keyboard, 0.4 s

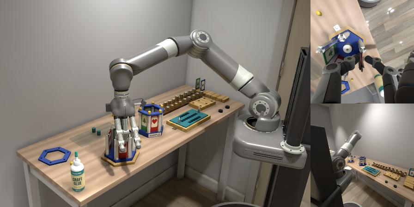R -104 665 1148, 4 99 -10, 32 -11 -94, 13, tips 0 -19 176, 30 124 157, 0 17 178, -30 117 164. Base. Camera 788, 2 40 91, 100 -4 0

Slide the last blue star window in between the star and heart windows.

> d15 r52 w34 e7
